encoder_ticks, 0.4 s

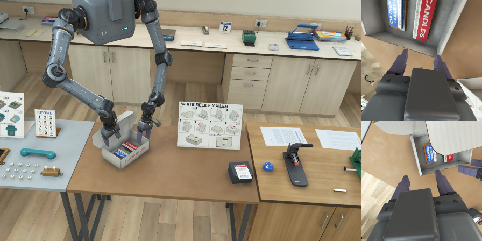R joints 56 41 -102 85 -55 -10 -61, 358 -226 213, -17 14 -98, -17 97 17, 69. L joints 22 11 -65 61 -37 -40 -71, 356 -11 118, 5 -24 -97, -22 94 -24, 70. Torso joints 779. Base. Camera 1693 -890 1442, -60 53 -59, 64 77 4
2682,2514,889,3015,1424,1939,1359,69,2301,2169,1307,2748,1627,1593,1238,70,779,0,0,2048

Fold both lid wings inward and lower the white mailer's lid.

2601,2693,930,3022,1547,2057,1353,70,2144,2363,1402,3060,1599,1544,1389,70,778,0,0,2048
